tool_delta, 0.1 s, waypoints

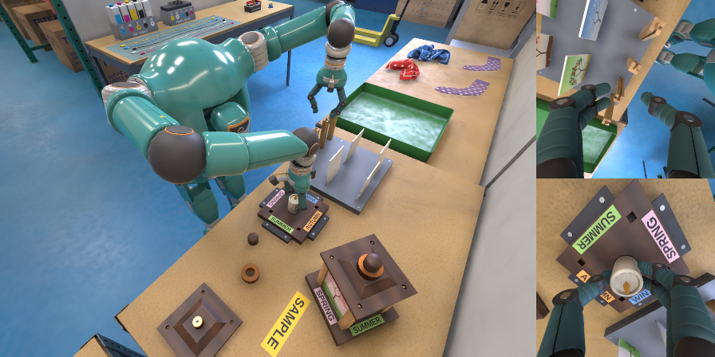R 87 613 475, 0 100 1, -28 -1 96, 32, tips 0 -25 145, 12 24 146, -12 24 146. L 194 460 746, -1 100 0, -97 -1 26, 42, tips 0 30 146, 12 -29 147, -12 -29 147. Base. Camera 647, 1 73 68, 100 -1 0

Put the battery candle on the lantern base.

R500500509501498500485t500513496i500490497m500491497 L501500500500500499501t500500500i500500500m500500500 B500499500
